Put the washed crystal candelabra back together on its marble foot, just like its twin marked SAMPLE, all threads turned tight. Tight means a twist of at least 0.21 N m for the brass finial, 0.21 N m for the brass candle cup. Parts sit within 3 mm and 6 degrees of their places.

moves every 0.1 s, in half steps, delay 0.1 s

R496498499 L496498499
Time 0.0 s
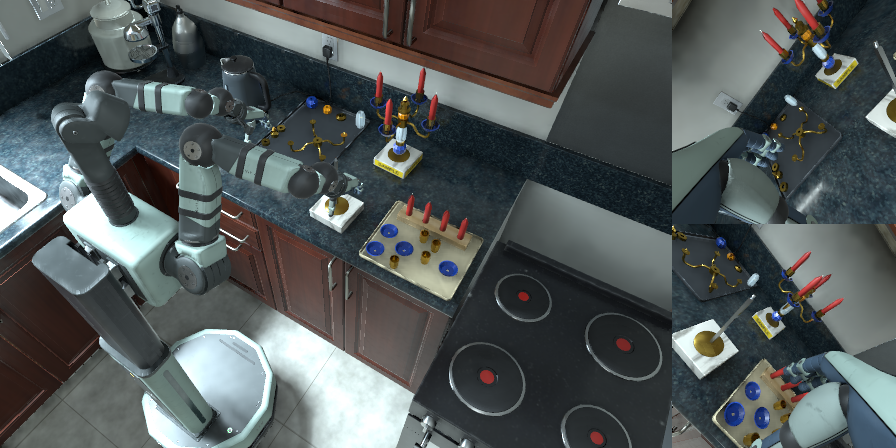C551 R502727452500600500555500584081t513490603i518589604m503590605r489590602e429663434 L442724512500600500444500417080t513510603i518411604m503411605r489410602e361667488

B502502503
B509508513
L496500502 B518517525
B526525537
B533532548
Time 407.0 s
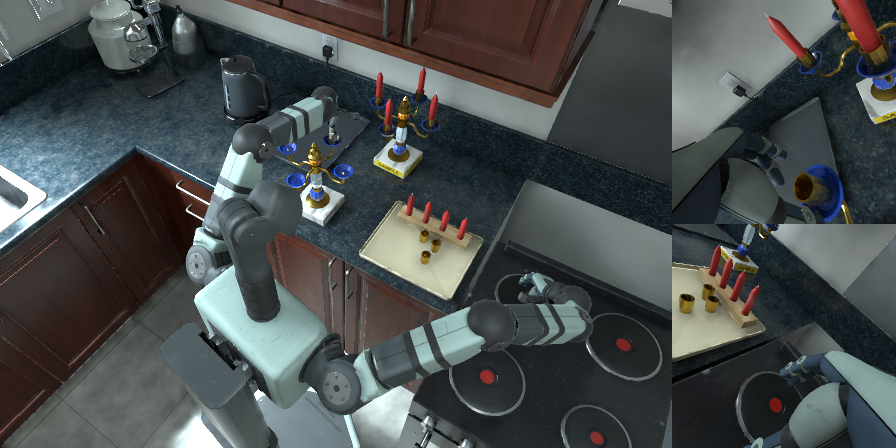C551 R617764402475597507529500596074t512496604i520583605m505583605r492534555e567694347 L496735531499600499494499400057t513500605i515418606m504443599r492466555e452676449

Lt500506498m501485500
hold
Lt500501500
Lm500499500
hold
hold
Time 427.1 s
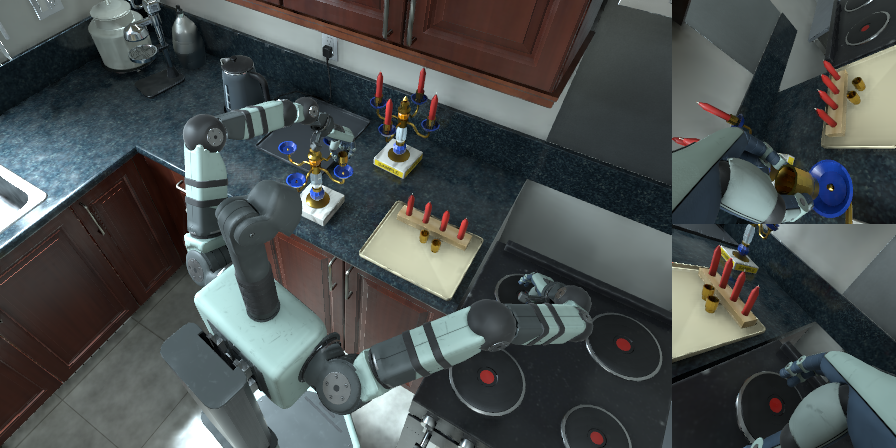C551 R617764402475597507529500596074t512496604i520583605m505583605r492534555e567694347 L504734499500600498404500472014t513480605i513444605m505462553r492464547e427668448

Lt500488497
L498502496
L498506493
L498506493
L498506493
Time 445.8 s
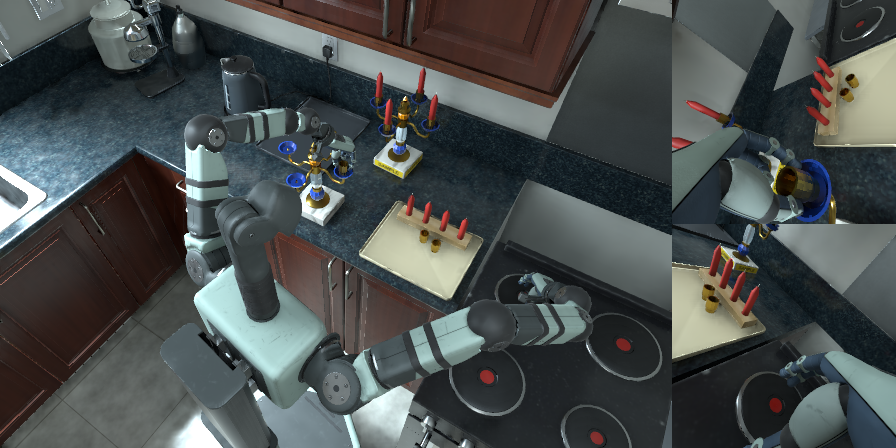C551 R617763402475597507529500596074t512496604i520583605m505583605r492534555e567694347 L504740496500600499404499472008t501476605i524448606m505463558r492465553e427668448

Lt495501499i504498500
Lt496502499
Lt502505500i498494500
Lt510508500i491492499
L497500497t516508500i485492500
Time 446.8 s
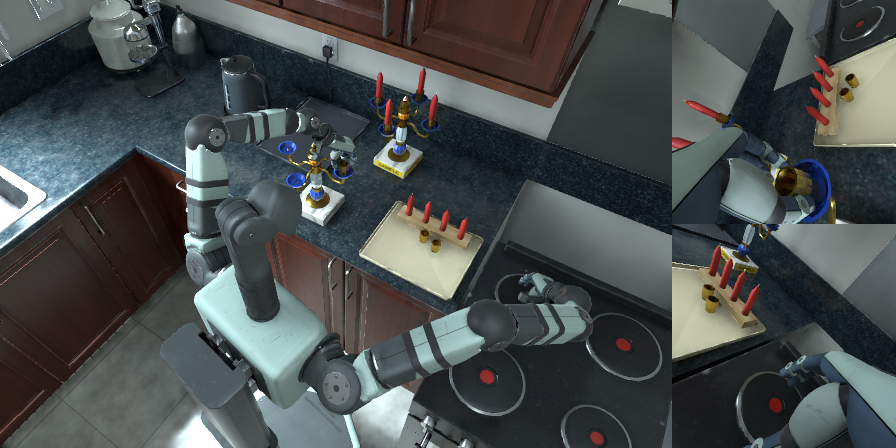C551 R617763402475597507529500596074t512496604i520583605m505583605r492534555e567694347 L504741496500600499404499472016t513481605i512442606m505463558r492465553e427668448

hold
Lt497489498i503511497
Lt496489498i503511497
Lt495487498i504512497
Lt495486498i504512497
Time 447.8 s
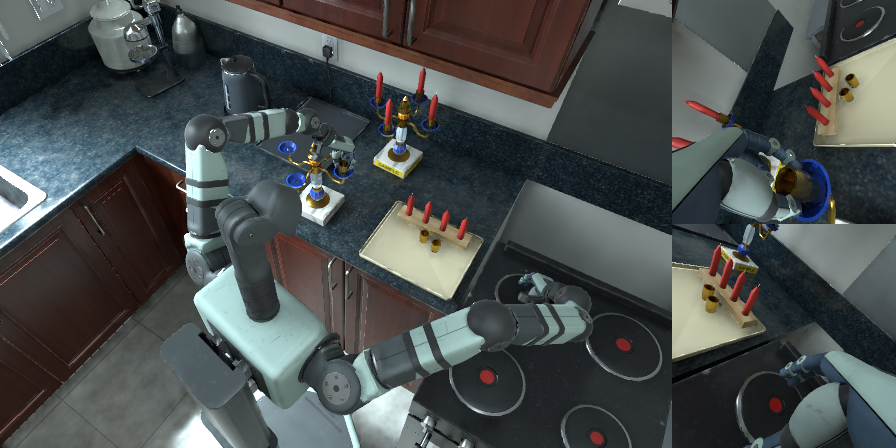C551 R617763402475597507529500596074t512496604i520583605m505583605r492534555e567694347 L504741496500600499404499472007t500475605i524449606m505463558r492465553e427668448

Lt496501499i504498499
Lt500503500i501496499
Lt507507500i494492500
Lt514508500i487492500
Lt515506500i485494500
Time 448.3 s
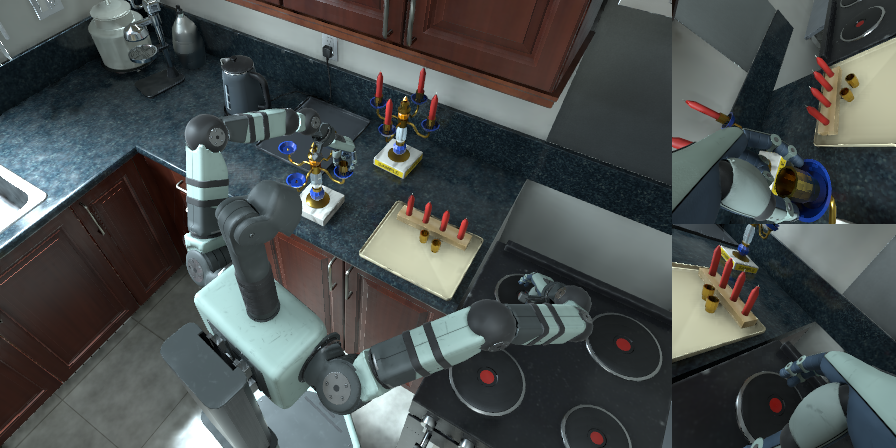C551 R617764402475597507529500596074t512496604i520583605m505583605r492534555e567694347 L504741497500600499404499472012t498478605i526445606m505463558r492465553e427668448

Lt511501500i490500500
Lt505494499i496507499
Lt502488498i501512498
Lt501488498i502512498
Lt498490498i502511498
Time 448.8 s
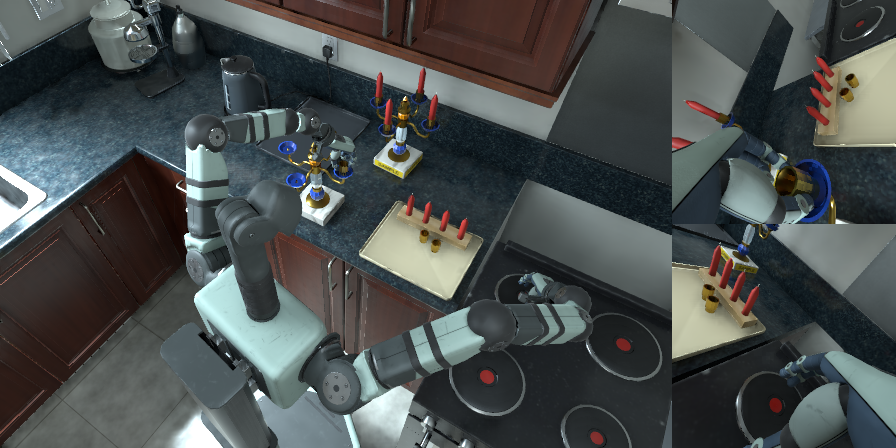C551 R617764402475597507529500596074t512496604i520583605m505583605r492534555e567694347 L504741497500600499404499472015t513480604i512443605m505463558r492465553e427668448

Lt497490498
Lt496489498i503511497
Lt495488498i504512497
Lt495487498i505512497
Lt496486498i504513497
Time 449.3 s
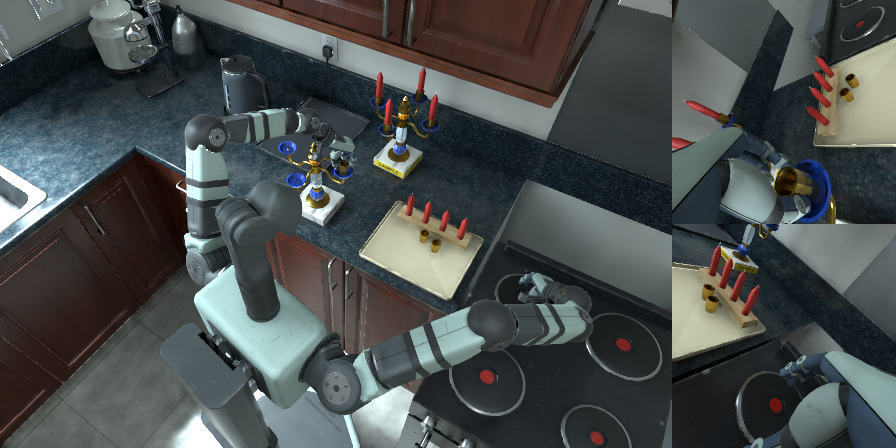C551 R617764402475597507529500596074t512496604i520583605m505583605r492534555e567694347 L504741496500600499404499472013t509480605i515444606m505463558r492465553e427668448

Lt498485499i503513497
Li501513497
Lt501486499
Lt496498499i504501499
Lt495501499i505498500
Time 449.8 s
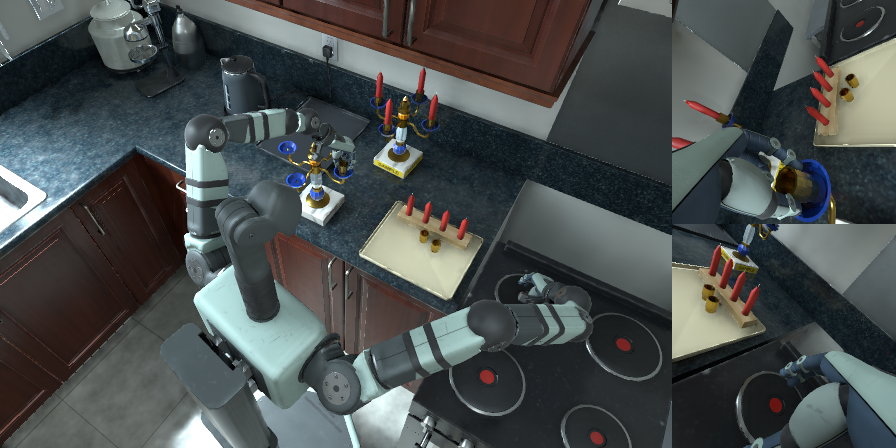C551 R617763402475597507529500596074t512496604i520583605m505583605r492534555e567694347 L504740496500600499404499472007t500475605i524449606m505463558r492465553e427668448

Lt497502500i503497500
Lt503506500i497494500
Lt511508500i489492500
Lt516507500i485493500
Lt513504500i488498500
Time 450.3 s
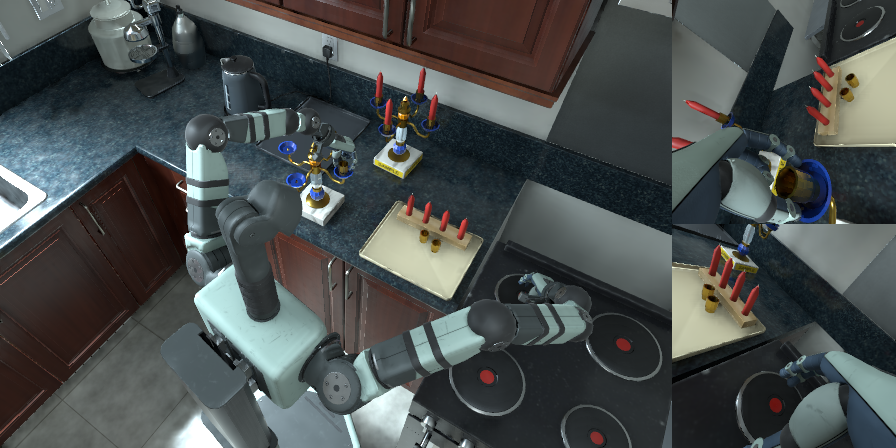C551 R617764402475597507529500596074t512496604i520583605m505583605r492534555e567694347 L504741497500600499404499472014t501480605i524443606m505463558r492465553e428668448

Lt507497499i494504499
Lt503491498i499510498
Lt501487498i501513498
Lt499489498
Lt498489498i502511498
Lt497489498i503511497
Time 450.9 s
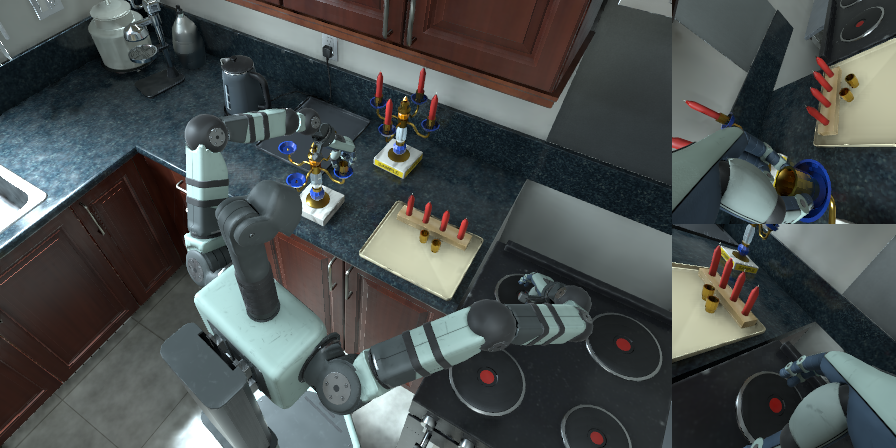C551 R617764402475597507529500596074t512496604i520583605m505583605r492534555e567694347 L504741496500600499404499472014t513480604i512444606m505463558r492465553e427668448

Lt496488498i504511497
Lt496487498i505512497
Lt496486498i505512497
Lt497485498i504513497
Lt499485499i502514497
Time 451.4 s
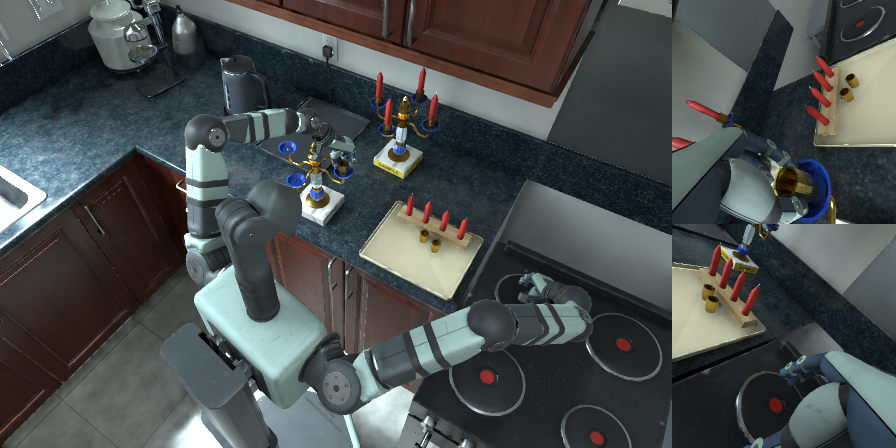C551 R617764402475597507529500596074t512496604i520583605m505583605r492534555e567694347 L504741496500600499404499472012t506479605i519445606m505463558r492465553e427668448

Lt500485499
Lt496497500i503502500
Lt495500499i503498500
Lt496501499i503497500
Lt501504500i499495500
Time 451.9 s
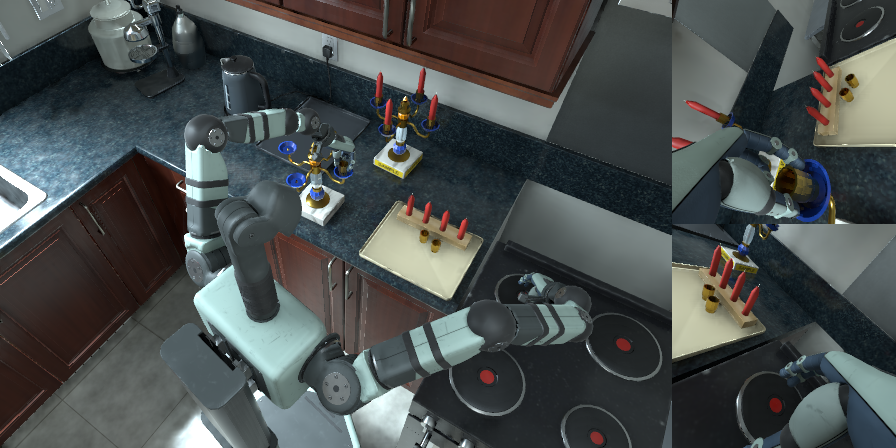C551 R617763402475597507529500596074t512496604i520583605m505583605r492534555e567694347 L504740496500600499404499472007t497476605i527449606m505463558r492465553e427668448

Lt508508500i492493500
Lt515508500i486493499
Lt515506500i486495500
Lt510500500i492501500
Lt505493499i498507499
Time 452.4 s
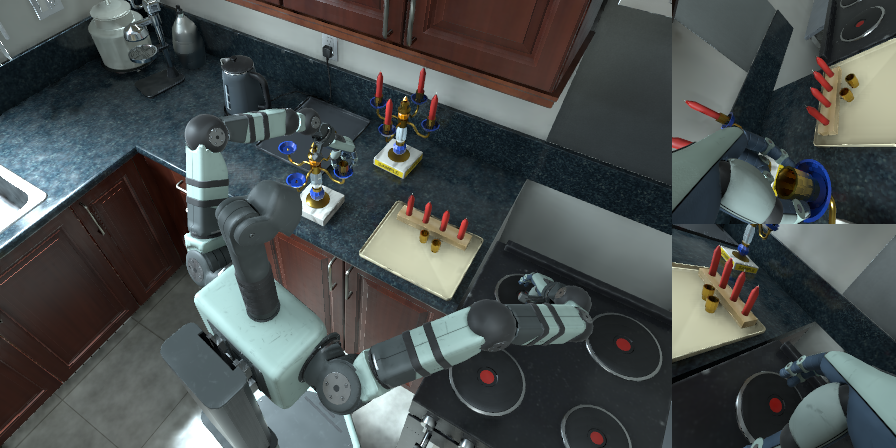C551 R617764402475597507529500596074t512496604i520583605m505583605r492534555e567694347 L504741496500600499404499472019t509483605i515440606m505463558r492465553e427668448

Lt501487498i501513498
Lt498488498i502512498
hold
Lt497489498i502511497
Lt496489498i503511497
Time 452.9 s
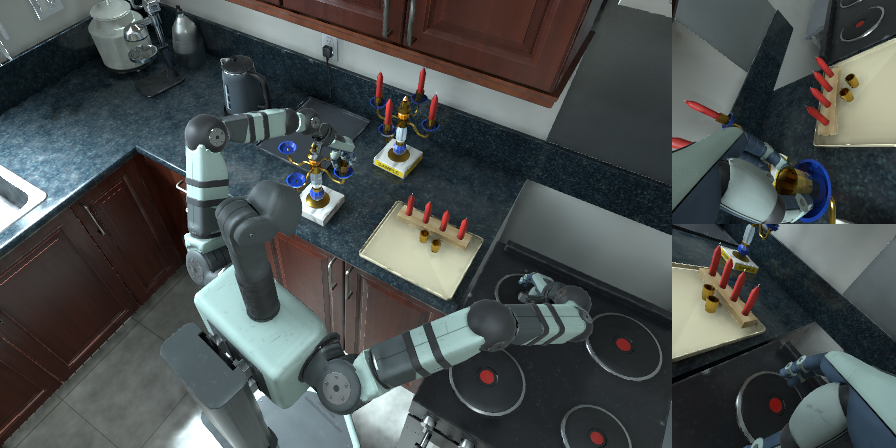C551 R617764402475597507529500596074t512496604i520583605m505583605r492534555e567694347 L504741496500600499404499472014t512480605i513444606m505463558r492465553e427668448

Lt495488498i504512497
Lt496487498i505512497
Lt496485498i504513497
Lt498485498i503513497
Lt499485499i500513497
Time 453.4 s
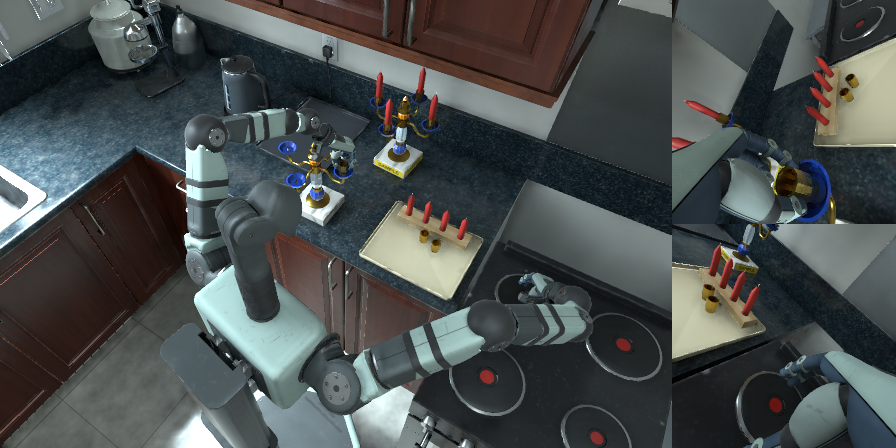C551 R617763402475597507529500596074t512496604i520583605m505583605r492534555e567694347 L504741496500600499404499472011t504478605i521446606m505463558r492465553e427668448

Lt496496500i503503500
Lt496499500i504500500
Lt496501499i504498499
Lt498502499i501496499
Lt505506500i495493500
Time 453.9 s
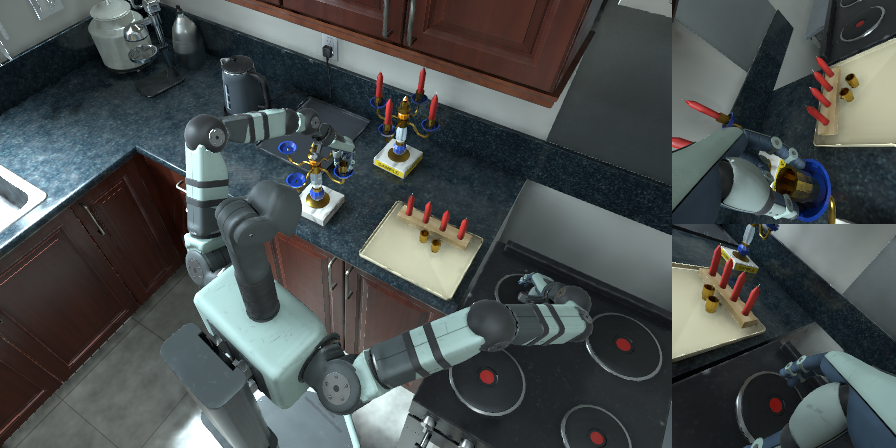C551 R617764402475597507529500596074t512496604i520583605m505583605r492534555e567694347 L504741496500600499404499472007t496476605i528449606m505463558r492465553e427668448

Lt513508500i488492500
Lt516507500i485494500
Lt512502500i489499500
Lt506496499i495505499
Lt502490499i500511499
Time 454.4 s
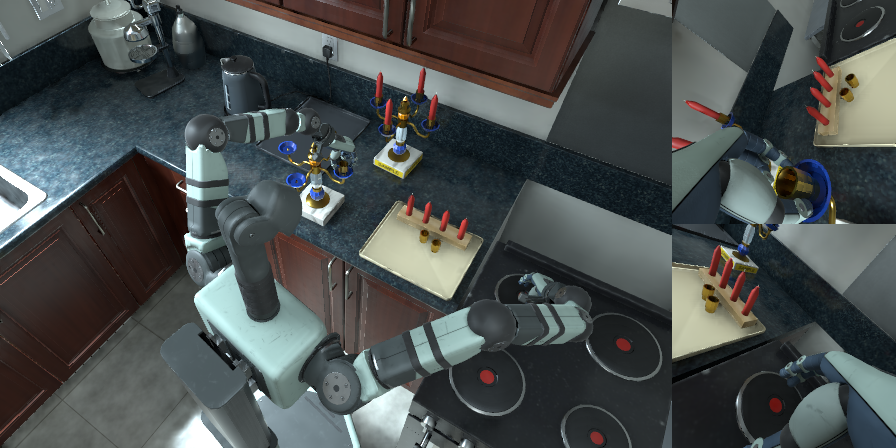C551 R617764402475597507529500596074t512496604i520583605m505583605r492534555e567694347 L504741496500600499404499472019t511483605i513440606m505463558r492465553e427668448

Lt501488498i502513498
Lt498489498
Lt497490498
Lt496489498i503511497
Lt496488498i504511497
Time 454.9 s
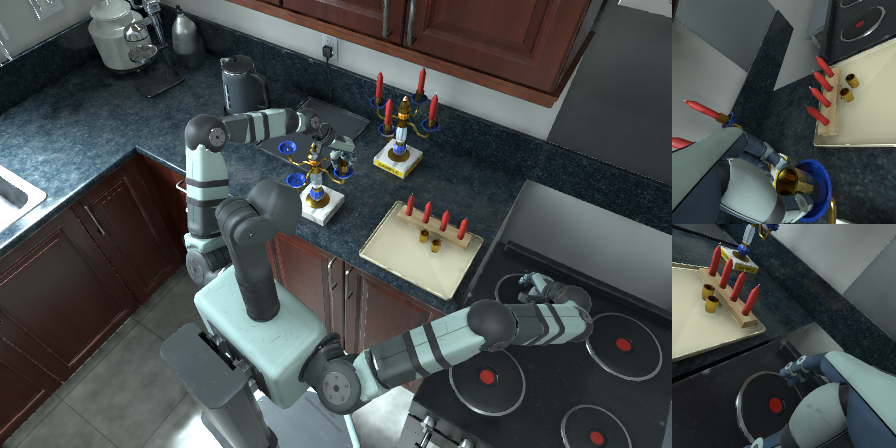C551 R617764402475597507529500596074t512496604i520583605m505583605r492534555e567694347 L504741496500600499404499472014t512480605i513444606m505463558r492465553e427668448

Lt496487498i505512497
Lt496486498i504513497
Lt497485498i503513497
Lt499485499i502513497
Li500513497
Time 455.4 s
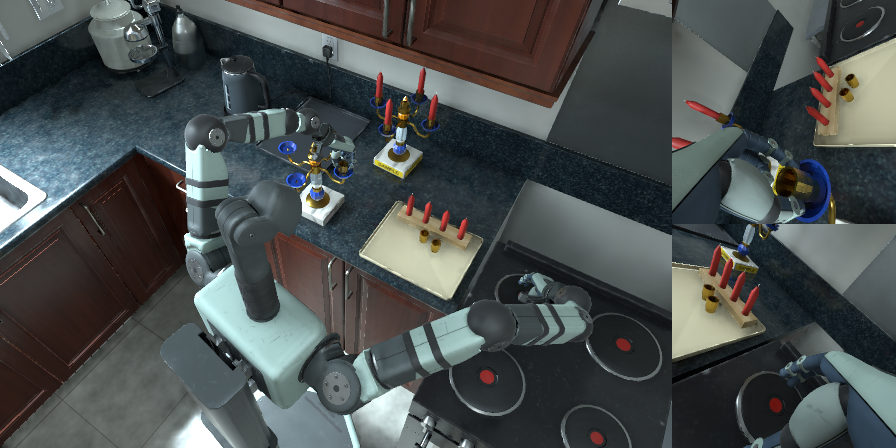C551 R617763402475597507529500596074t512496604i520583605m505583605r492534555e567694347 L504740496500600499404499472010t503477605i522447606m505463558r492465553e427668448

Lt496498500i503501500
Lt495501499i503498500
Lt497502500i503497500
Lt502505500i498494500
Lt510508500i491492500
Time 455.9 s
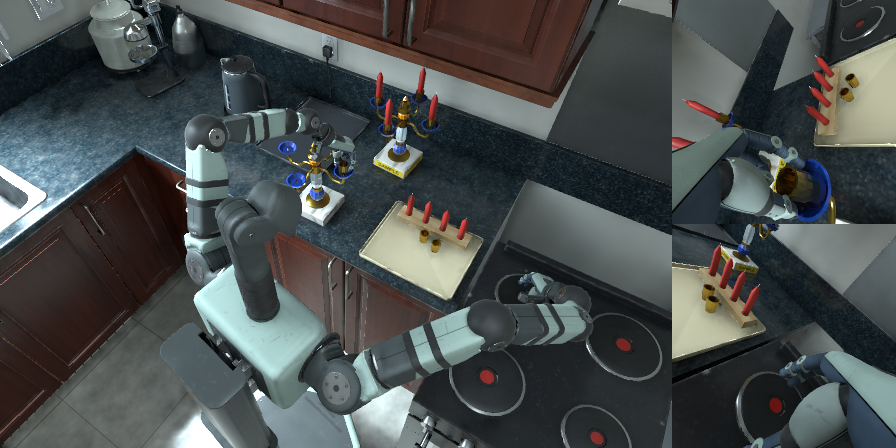C551 R617764402475597507529500596074t512496604i520583605m505583605r492534555e567694347 L504741497500600499404499472008t495476604i528448606m505463558r492465553e427668448

Lt515508500i485493500
Lt514504500i487497500
Lt509499499i493502499
Lt504492498i499509498
Lt501488498i501513498
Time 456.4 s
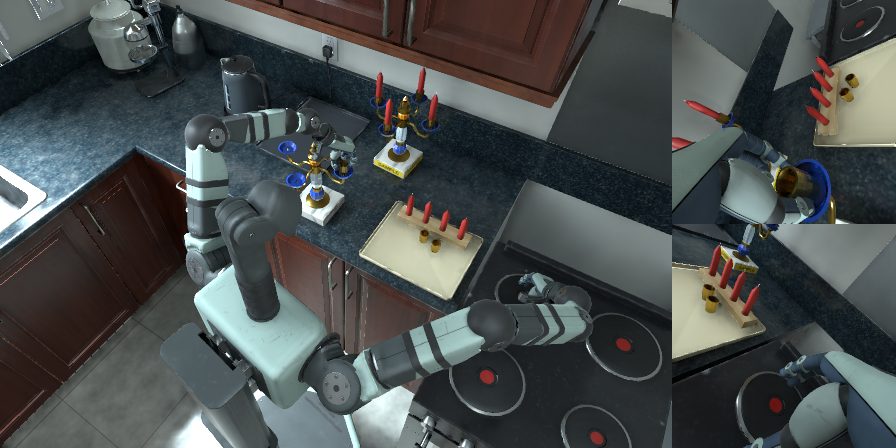C551 R617764402475597507529500596074t512496604i520583605m505583605r492534555e567694347 L504741496500600499404499472018t512482605i513440606m505463558r492465553e427668448

Lt498489498
hold
Lt497489498i503511497
Lt496488498i504511497
Lt495487498i505512497
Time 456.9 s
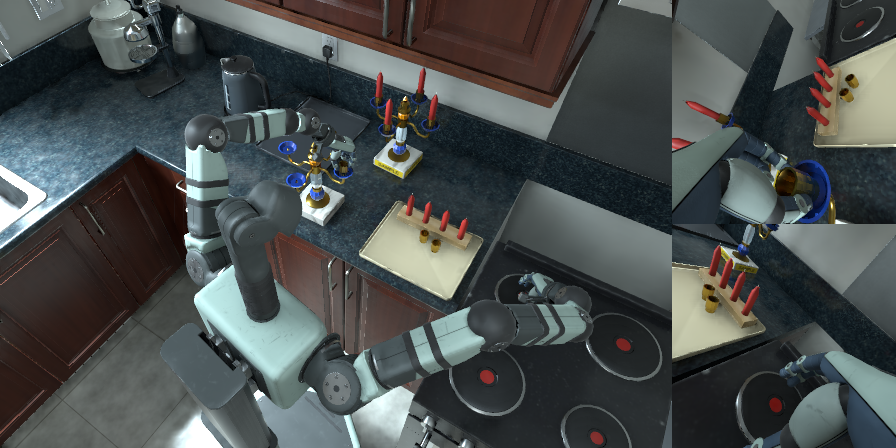C551 R617764402475597507529500596074t512496604i520583605m505583605r492534555e567694347 L504741496500600499404499472014t511480605i514444606m505463558r492465553e427668448

Lt495486498i504512497
Lt496485498i504513497
Lt498485499i502513497
Li500513497
Lt496497500i503503500
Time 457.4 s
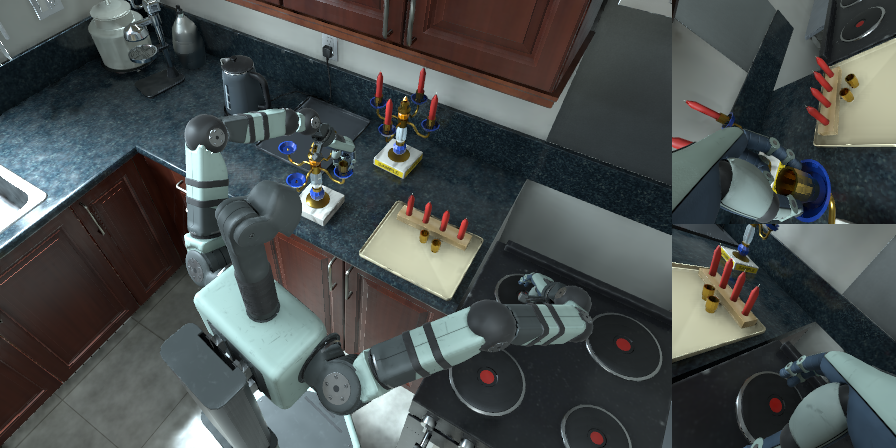C551 R617764402475597507529500596074t512496604i520583605m505583605r492534555e567694347 L504740496500600499404499472008t501476605i524448606m505463558r492465553e427668448

Lt495499499i504500499
Lt495501499i503498500
Lt499503500i500496500
Lt507507500i494493500
Lt514508500i487492500
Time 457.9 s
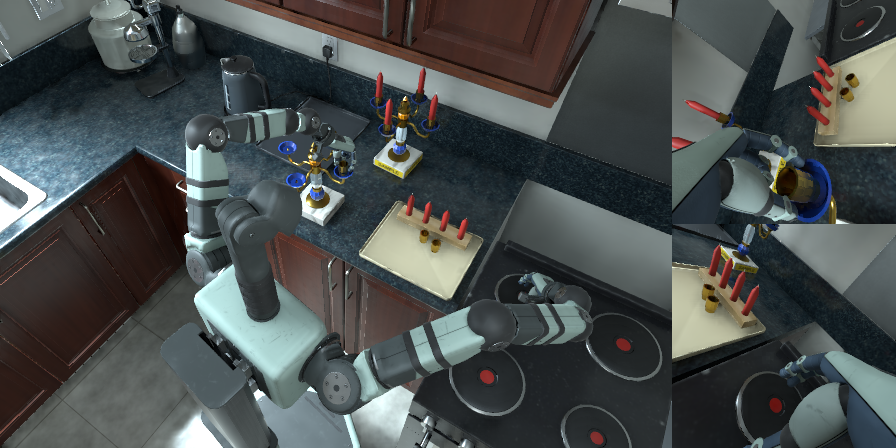C551 R617764402475597507529500596074t512496604i520583605m505583605r492534555e567694347 L504741497500600499404499472010t496477605i527446606m505463558r492465553e428668448

Lt516506500i486494500
Lt511501499i491500499
Lt505494499i496507499
Lt502489498i500512498
Lt501488498i501512498
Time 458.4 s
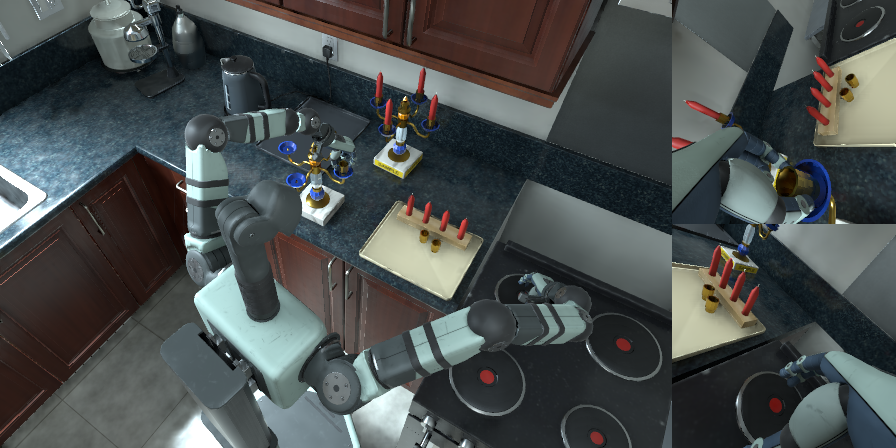C551 R617763402475597507529500596074t512496604i520583605m505583605r492534555e567694347 L504741496500600499404499472015t513481604i512443605m505463558r492465553e427668448

Lt498489498i502511498
Lt497489498
Lt496489498i503511497
Lt496488498i505512497
Lt495487498i505512497
Lt496486498i504513497
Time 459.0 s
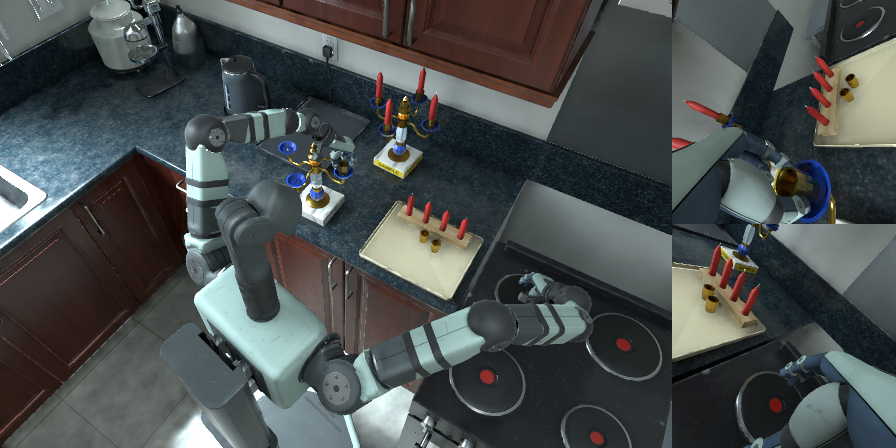C551 R617764402475597507529500596074t512496604i520583605m505583605r492534555e567694347 L504741496500600499404499472013t508480605i517445606m505463558r492465553e427668448

Lt498485498i503513497
Lt499485499i501513497
Li499512497
Lt496498500i503501500
Lt495501499i504498500
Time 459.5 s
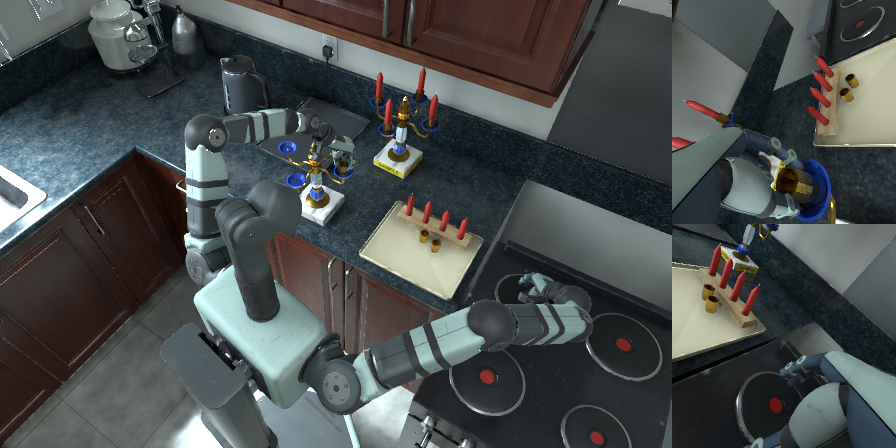C551 R617763402475597507529500596074t512496604i520583605m505583605r492534555e567694347 L504740496500600499404499472006t499475605i525450606m505463558r492465553e427668448

Lt498503500i503496500
Lt504506500i497493500
Lt511508500i489492500
Lt516507500i485493500
Lt513503499i488498499
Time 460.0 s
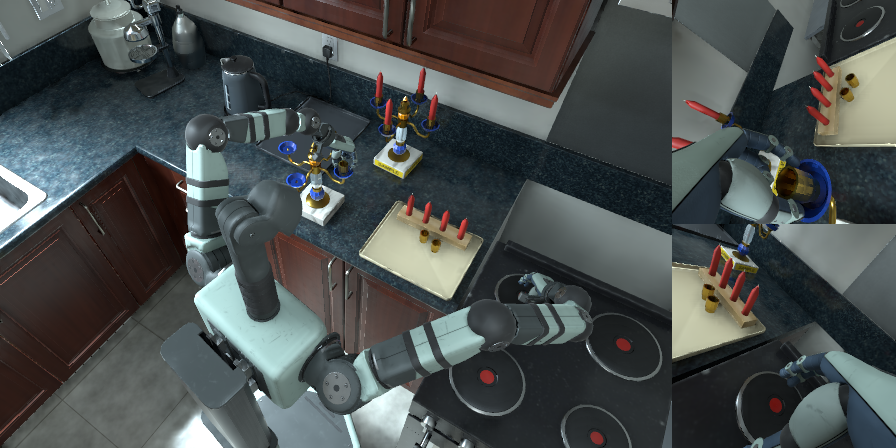C551 R617764402475597507529500596074t512496604i520583605m505583605r492534555e567694347 L504741497500600499404499472016t503481605i521441606m505463558r492465553e428668448

Lt507497499i494504499
Lt503491499i499510499
Lt501488498i501512498
Lt498489498i502511498
hold
Lt497489498i503511497
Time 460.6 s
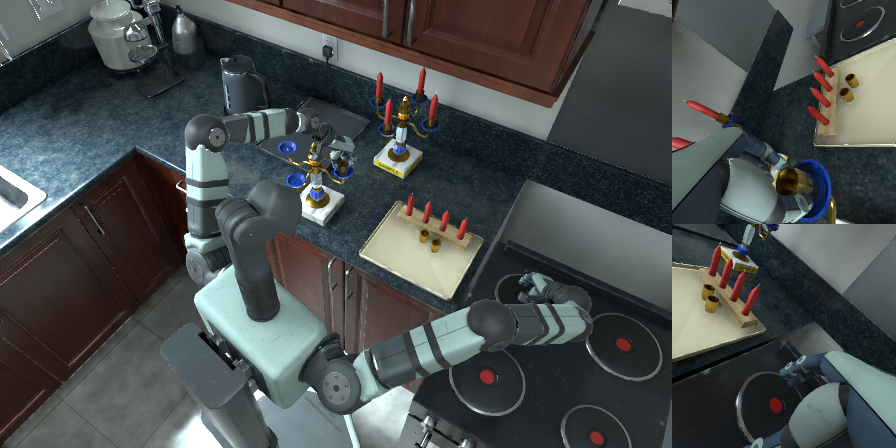C551 R617764402475597507529500596074t512496604i520583605m505583605r492534555e567694347 L504741496500600499404499472014t513480604i512444606m505463558r492465553e427668448

Lt496489498i504511497
Lt496488498i505512497
Lt496486498i505512497
Lt497485498i503513497
Lt498485499i501513497
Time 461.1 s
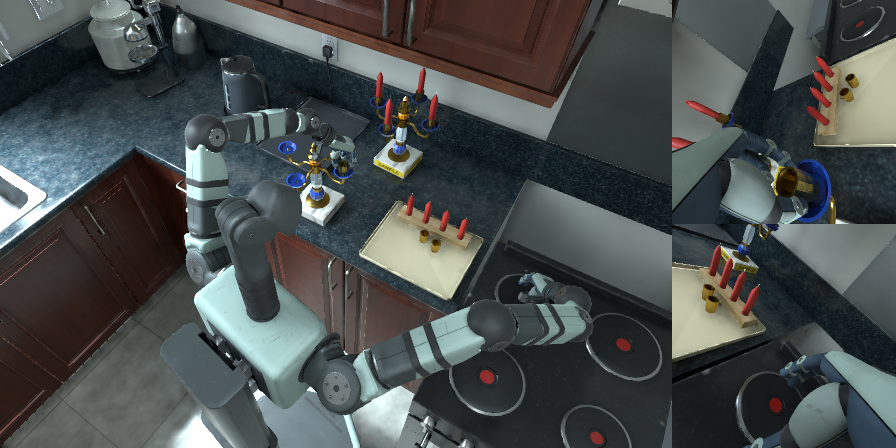C551 R617764402475597507529500596074t512496604i520583605m505583605r492534555e567694347 L504741496500600499404499472012t506479605i520445606m505463558r492465553e427668448

Li499513497
Lt496497500i503502500
Lt495500500i504499500
Lt496501500i503497500
Lt501504500i499495500
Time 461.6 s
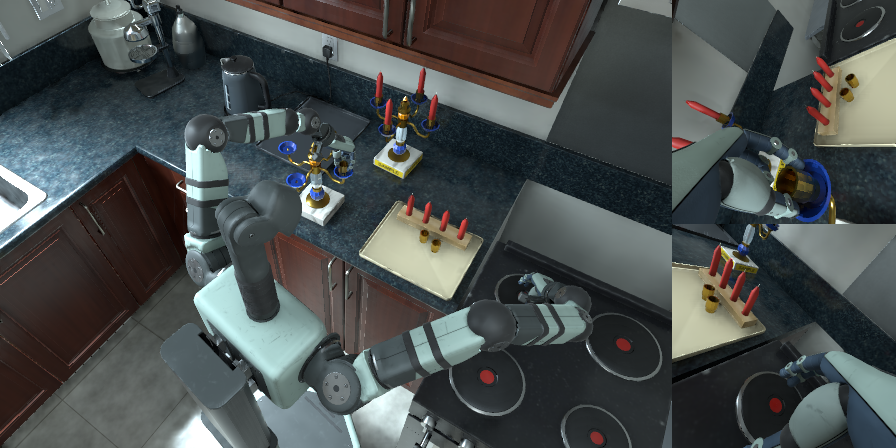C551 R617764402475597507529500596074t512496604i520583605m505583605r492534555e567694347 L504740496500600499404499472007t497476605i527449606m505463558r492465553e427668448

Lt509506501i492492500
Lt515508500i486493500
Lt516506500i487495500
Lt510500499i492501500
Lt505493499i498508499
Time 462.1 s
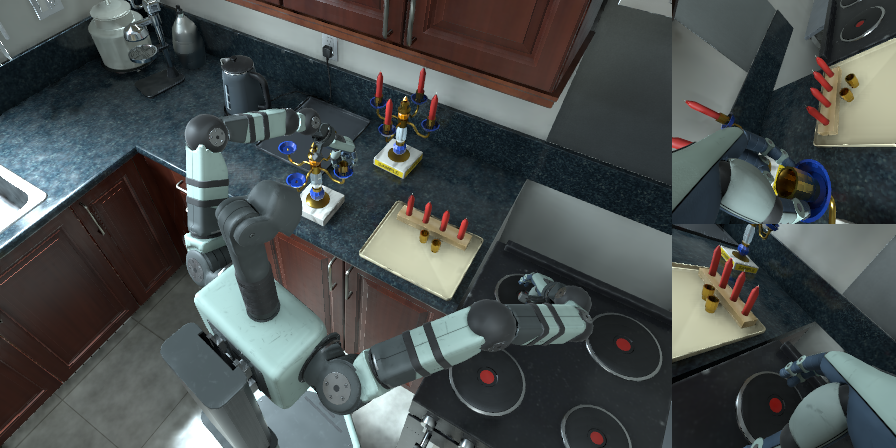C551 R617764402475597507529500596074t512496604i520583605m505583605r492534555e567694347 L504741496500600499404499472019t509483605i515440606m505463558r492465553e427668448

Lt501488498i501513498
Lt498489498i502512498
Lt497490498i501511497
Lt496489498i502511497
Lt496489498i503511497
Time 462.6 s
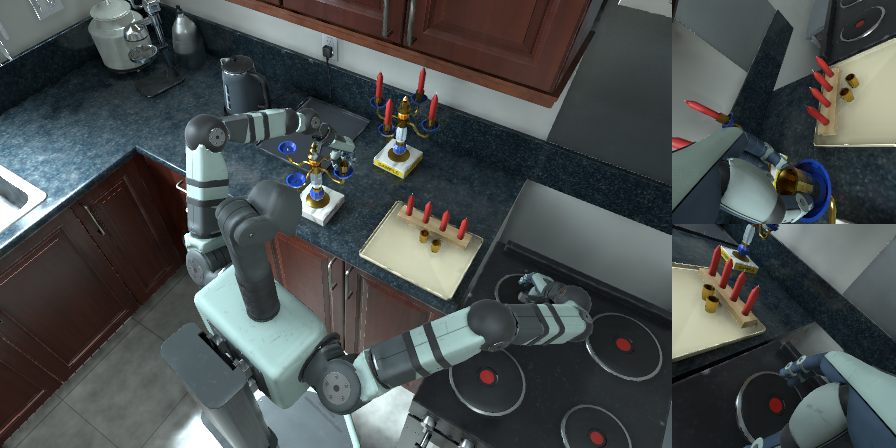C551 R617764402475597507529500596074t512496604i520583605m505583605r492534555e567694347 L504741496500600499404499472014t512480605i513444606m505463558r492465553e427668448

Lt496488498i505512497
Lt496487498i505512497
L497500500t497486498i504513497
L497500500t498485499i502513497
Lt499485499i500513497
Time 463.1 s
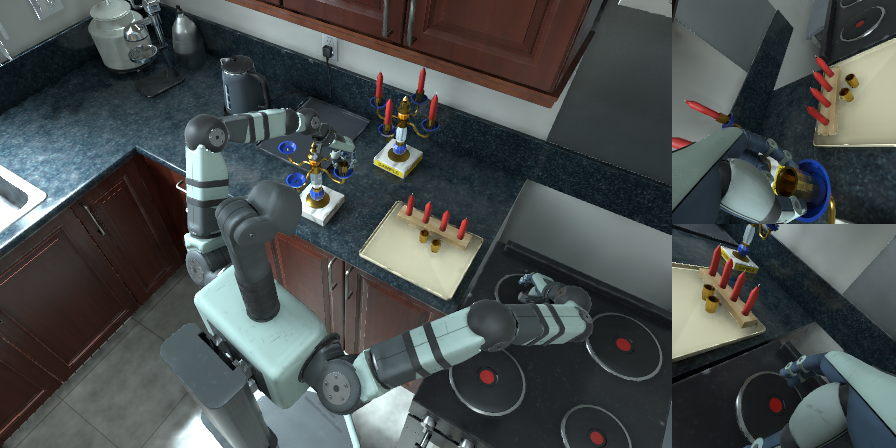C551 R617763402475597507529500596074t512496604i520583605m505583605r492534555e567694347 L504741496500600499404499472011t504478605i521446606m505463558r492465553e427668448

Lt496496500i503503500
Lt496499499i504500499
Lt496501499i504498500
Lt498503500i501497500
Lt505507500i495493500
